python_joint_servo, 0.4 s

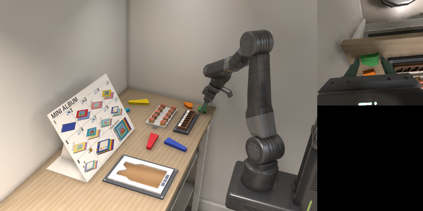R joints 45 29 93 18 46 -55, 398 -349 22, 32 0 -95, 2 100 1, 64. Torso joints 306. Base. Camera 111 1247 906, 28 -83 -48, -94 -35 5
arm.servo_j([0.777, 0.511, 1.622, 0.320, 0.796, -0.961])
arm.gripper.move(0.064)
torso.move(0.306)
base.move(0.000, 0.000, 0.000)

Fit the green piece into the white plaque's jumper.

arm.servo_j([0.776, 0.506, 1.622, 0.317, 0.800, -0.961])
arm.gripper.move(0.046)
